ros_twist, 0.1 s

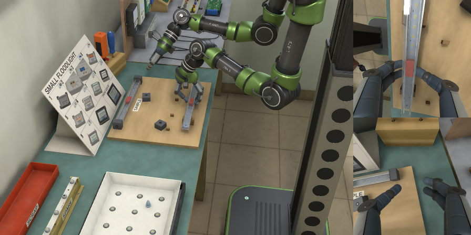R 625 -209 93, 52 -6 -85, -12 -99 0, 44, tips 0 -31 145, 12 30 146, -12 30 146. L 426 -3 62, -12 -1 -99, 99 0 -12, 20, tips 0 13 141, 12 -24 146, -12 -23 146. Base. Camera 226 1437 1062, 14 -79 -60, -99 -17 0

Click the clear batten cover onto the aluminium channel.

right_twist: {linear: {x: 0.000, y: 0.000, z: 0.000}, angular: {x: 0.00, y: 0.00, z: 0.00}}
right_gripper: {position: 0.044}
right_thumb: {thumb_x: 0.000, thumb_y: 0.000, thumb_z: 0.000}
right_index: {index_x: 0.000, index_y: 0.000, index_z: 0.000}
right_middle: {middle_x: 0.000, middle_y: 0.000, middle_z: 0.000}
left_twist: {linear: {x: -0.001, y: -0.004, z: 0.036}, angular: {x: 0.00, y: 0.00, z: 0.00}}
left_gripper: {position: 0.005}
left_thumb: {thumb_x: 0.000, thumb_y: 0.000, thumb_z: 0.000}
left_index: {index_x: 0.000, index_y: 0.000, index_z: 0.000}
left_middle: {middle_x: 0.000, middle_y: 0.000, middle_z: 0.000}
cmd_vel: {linear: {x: 0.000, y: 0.000}, angular: {z: 0.00}}
